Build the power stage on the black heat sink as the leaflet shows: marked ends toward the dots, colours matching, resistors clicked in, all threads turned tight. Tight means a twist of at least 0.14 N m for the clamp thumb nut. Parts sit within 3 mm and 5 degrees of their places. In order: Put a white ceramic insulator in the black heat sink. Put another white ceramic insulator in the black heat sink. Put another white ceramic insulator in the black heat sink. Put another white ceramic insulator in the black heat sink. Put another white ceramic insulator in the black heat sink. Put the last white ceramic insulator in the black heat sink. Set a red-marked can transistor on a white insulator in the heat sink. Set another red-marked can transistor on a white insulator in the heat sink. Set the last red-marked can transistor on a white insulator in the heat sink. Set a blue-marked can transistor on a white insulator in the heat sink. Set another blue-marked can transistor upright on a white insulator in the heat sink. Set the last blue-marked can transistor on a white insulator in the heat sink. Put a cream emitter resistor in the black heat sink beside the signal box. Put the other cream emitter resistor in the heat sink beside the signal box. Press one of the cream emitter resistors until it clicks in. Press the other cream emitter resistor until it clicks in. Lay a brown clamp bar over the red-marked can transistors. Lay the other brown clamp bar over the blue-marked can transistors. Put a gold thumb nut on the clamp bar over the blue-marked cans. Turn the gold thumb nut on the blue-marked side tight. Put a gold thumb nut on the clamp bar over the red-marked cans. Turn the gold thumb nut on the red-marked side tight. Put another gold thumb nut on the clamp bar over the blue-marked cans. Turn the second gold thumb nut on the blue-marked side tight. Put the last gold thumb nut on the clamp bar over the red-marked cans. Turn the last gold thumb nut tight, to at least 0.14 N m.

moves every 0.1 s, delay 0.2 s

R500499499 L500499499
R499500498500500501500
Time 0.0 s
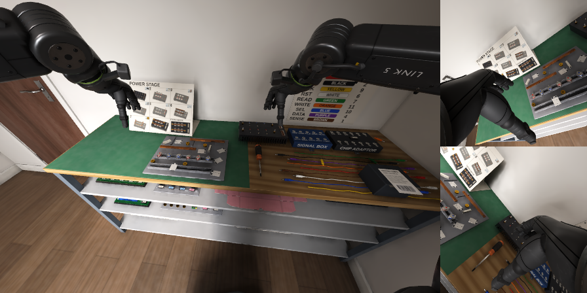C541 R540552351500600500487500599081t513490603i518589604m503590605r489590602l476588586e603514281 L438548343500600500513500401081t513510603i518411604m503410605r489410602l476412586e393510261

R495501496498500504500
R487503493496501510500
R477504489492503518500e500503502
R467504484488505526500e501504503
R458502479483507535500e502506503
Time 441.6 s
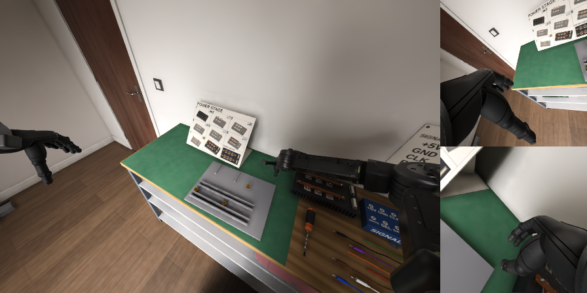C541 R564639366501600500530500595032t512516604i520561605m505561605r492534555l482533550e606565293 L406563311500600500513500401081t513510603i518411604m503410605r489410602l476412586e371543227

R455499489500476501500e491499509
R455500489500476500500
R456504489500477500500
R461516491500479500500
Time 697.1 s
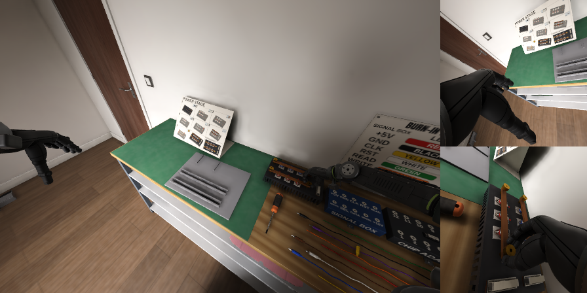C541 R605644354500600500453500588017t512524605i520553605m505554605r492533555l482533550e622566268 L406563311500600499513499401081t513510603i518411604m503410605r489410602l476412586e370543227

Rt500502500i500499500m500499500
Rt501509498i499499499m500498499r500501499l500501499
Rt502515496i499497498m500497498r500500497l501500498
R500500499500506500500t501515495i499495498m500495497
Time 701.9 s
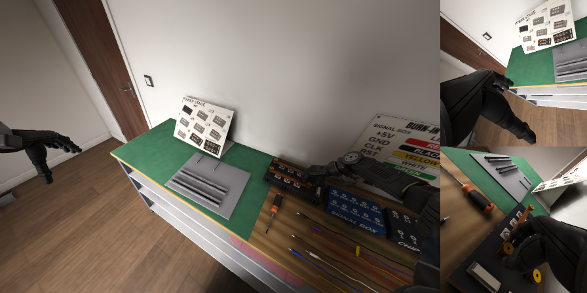C541 R605644353500600500412500547024t512521604i521557605m505558605r492534554l482533548e616571277 L406563311500600499513499401081t513510603i518411604m503410605r489410602l476412586e370543226

R500491499r500500501l500500501
hold
hold
hold
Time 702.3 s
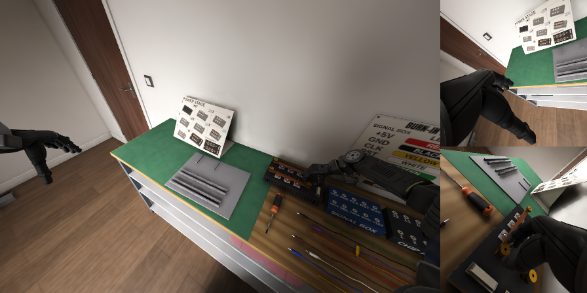C540 R606641354500600500412500547024t513521604i520557605m505558605r492534555l482533549e616570277 L406563311500600500513500401081t513510603i518411604m503410605r489410602l476412586e370543227

hold
R498500495
R496501493
R496505494
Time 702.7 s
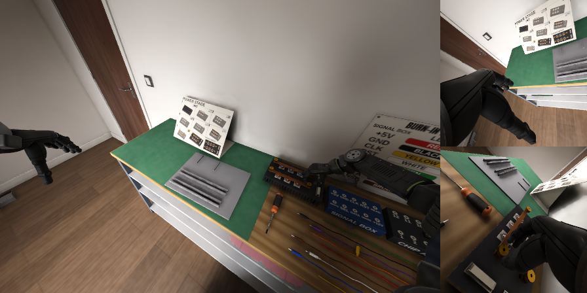C541 R605641353500600500412500547024t513521604i520557605m505558605r492534555l482533550e617570277 L406563311500600500513500401081t513510603i518411604m503410605r489410602l476412586e370543227

R498507496
R499508498
R500507499
hold
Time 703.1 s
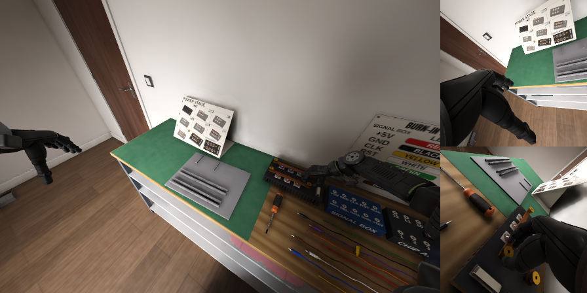C541 R605643352500600500412500547024t513521604i520557605m505558605r492534555l482533550e617571276 L406563311500600500513500401081t513510603i518411604m503410605r489410602l476412586e370543227

hold
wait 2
Rt500505500i500497501m500495500
hold
Ri500496500m500495500
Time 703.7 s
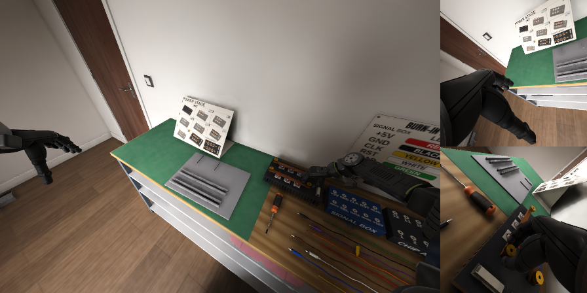C541 R605644352500600500412500547024t513521604i520557605m505558605r492534555l482533550e616571277 L406563311500600500513500401081t513510603i518411604m503410605r489410602l476412586e370543227

Ri500494500m500495500
Rt500499500i500494500m500499500
Ri500494500
Rt501510497i499496498m500495497
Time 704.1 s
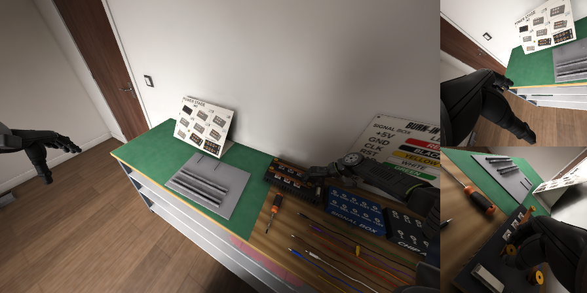C541 R605644352500600500412500547016t513524605i520553606m505553606r492534555l482533550e616571277 L406563311500600500513500401081t513510603i518411604m503410605r489410602l476412586e370543227

Rt502518494i498494497m500491496r500500498l501500498
R500499499500506500500t502519494i498493496m500490496
R500499499500517500500i498492497r500500497
R499499499500526500500t501516495l501500498
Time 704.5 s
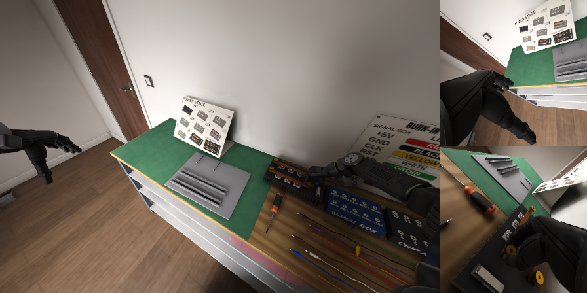C541 R605644352500600500412500548013t513526604i520551605m506552605r492534554l482533548e617571276 L406563311500600500513500401081t513510603i518411604m503410605r489410602l476412586e370543227

R500499498500532500500r500500498
R500499498500527500500t502517494i498491497r500500498l500500498
R500499499501517500500m499490496r500500498l500500498
Rt504520493i498490496m499489495r500500498
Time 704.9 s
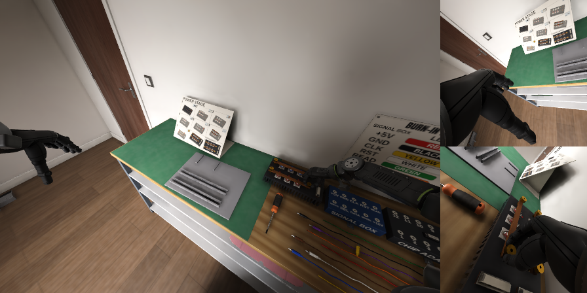C541 R605644352500600500432500573013t511526604i520551605m506552605r492533552l483533546e620568271 L406563311500600500513500401081t513510603i518411604m503410605r489410602l476412586e370543227

R500499499t503518494i499491497m499490495r500500498l500500498
R500499499500501500500t503516495i499492497m499491496r500501498l500501498
Rt503519494i498491497m499490496
Rt503516494i498493497m500491496r500501499
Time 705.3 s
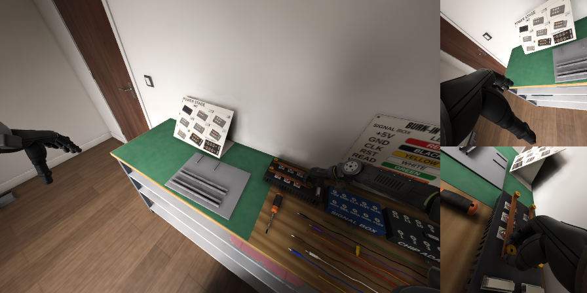C541 R604644352500600500437500577012t512526604i520550605m505552605r492533549l482533544e621567269 L406563311500600500513500401081t513510603i518411604m503410605r489410602l476412586e370543227

R500499499500501500500t504519493i498492497m500490495l500501500
R500499499500509500500t504521492i498490496m500488495r499501499
R500499499500517500500t504523491i498489496m499487494
R501499499500523500500t503520493i498490497m500489495l500501499
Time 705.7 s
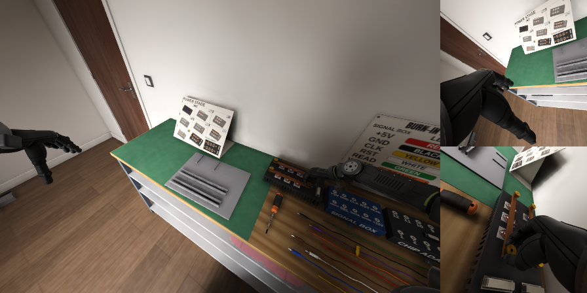C541 R605644352500600500439500579012t512526604i520551605m505551605r492535548l482534543e621567269 L406563311500600500513500401081t513510603i518411604m503410605r489410602l476412586e370543227

R501499500500524500500t503516495i498492498m500491496r500501499
R501499500501518500500i498492497
Rt503518493i498490496m499490495
Rt503518494i498491497m499490496
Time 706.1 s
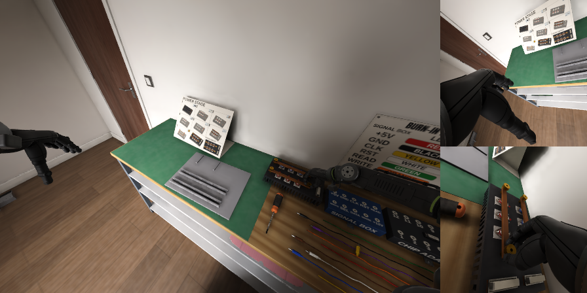C540 R605644352500600500461500592013t512526604i520551605m505551605r491536547l482535542e623565267 L406563311500600500513500401081t513510603i518411604m503410605r489410602l476412586e371543227

Rt504520492i498491496m500489495
Rt504522491i498490496m500488495
Rt504523490i498489495m500488494
R501499499500505500500i498489496
R501499499500513500500t504523491
